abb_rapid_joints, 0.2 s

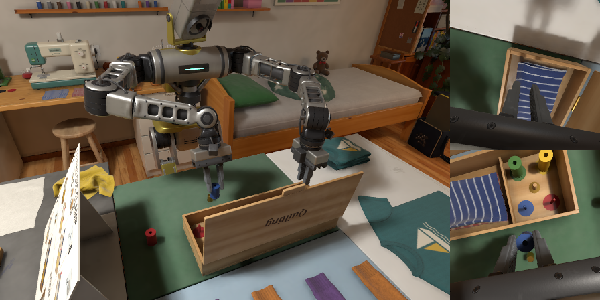R joints 93 25 -101 95 -108 74 -106, 514 -70 109, 34 0 -94, 1 -100 0, 27. L joints 88 26 -90 57 -91 88 -58, 582 200 111, 0 0 -100, 100 1 0, 17. Torso joints 391. Base. Camera 1121 -311 648, -77 34 -53, 39 92 3
T_ROB_R: MoveAbsJ [92.6,25.2,-100.6,95.5,-107.7,74.0,-106.1], vmax, fine, tool0;
T_ROB_R: g_MoveTo 26.7;
T_ROB_L: MoveAbsJ [87.6,25.7,-90.4,57.4,-91.3,87.6,-57.9], vmax, fine, tool0;
T_ROB_L: g_MoveTo 17.4;
Set_torso [390.8];
Set_base [0.0,0.0,0.0];

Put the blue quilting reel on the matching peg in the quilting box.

T_ROB_R: MoveAbsJ [91.4,22.0,-100.0,83.5,-106.0,71.4,-114.8], vmax, fine, tool0;
T_ROB_R: g_MoveTo 18.8;
